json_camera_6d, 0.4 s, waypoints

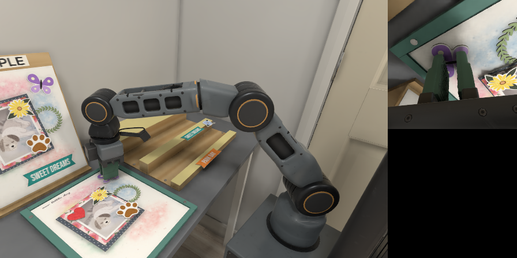R -230 114 603, -9 89 45, 61 40 -68, 14. Base. Camera 416, 8 -89 -45
{"arm": {"position": [-0.230, 0.114, 0.603], "rotation": [0.788, -0.215, 0.576, 0.609, 0.405, -0.682], "gripper": 0.014}, "base": [0.000, 0.000, 0.000]}

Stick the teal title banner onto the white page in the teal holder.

{"arm": {"position": [-0.202, 0.059, 0.601], "rotation": [0.757, -0.234, 0.610, 0.647, 0.398, -0.651], "gripper": 0.020}, "base": [0.000, 0.000, 0.000]}
